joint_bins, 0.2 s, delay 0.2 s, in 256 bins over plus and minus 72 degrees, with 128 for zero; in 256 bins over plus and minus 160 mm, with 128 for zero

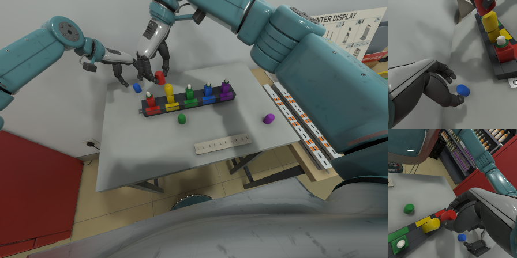R joints 103 8 -73 55 114 -91 -69, 555 4 149, -1 -1 -100, -48 88 0, 22, tips 15 27 124, 23 65 125, 6 64 125. L joints 96 26 -81 59 100 -59 -33, 677 120 59, 0 0 -100, -49 87 -1, 46, tips 15 -16 124, 24 -78 125, 6 -78 125. Torso joints 188. Base. Camera 186 -16 423, 48 -12 -87, -25 -97 0

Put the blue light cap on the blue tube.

129 120 123 114 131 125 117 19 128 128 128 128 128 128 128 128 128 128 128 128 127 128 128 128 124 128 128 128 128 128 128 128 128 128 127 128 128 128
